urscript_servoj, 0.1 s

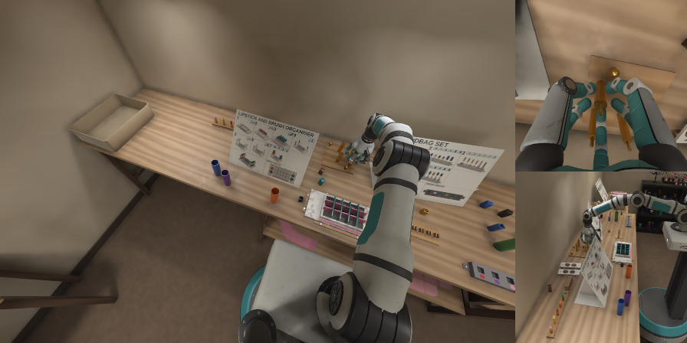R joints 4 71 49 0 60 -51, 778 -47 869, 0 0 -100, 68 73 0, 34, tips 0 -25 146, 24 -8 147, 15 20 146, -15 20 147, -24 -8 147. Torso joints 742. Base. Camera 11 212 1676, 51 20 -83, 36 -93 0
servoj([0.0675, 1.2376, 0.8492, 0.0027, 1.0555, -0.8879])
rq_move(201)
set_thumb([0.000, -0.025, 0.146])
set_index([0.024, -0.008, 0.147])
set_middle([0.015, 0.020, 0.146])
set_ring([-0.015, 0.020, 0.147])
set_little([-0.024, -0.008, 0.147])
set_torso([0.742])
set_base([0.000, 0.000, 0.0000])

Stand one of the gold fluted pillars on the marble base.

servoj([0.0675, 1.2368, 0.8507, 0.0026, 1.0537, -0.8877])
set_index([0.024, -0.008, 0.146])
set_ring([-0.014, 0.019, 0.147])
set_little([-0.024, -0.008, 0.146])
set_base([0.000, 0.000, -0.0001])
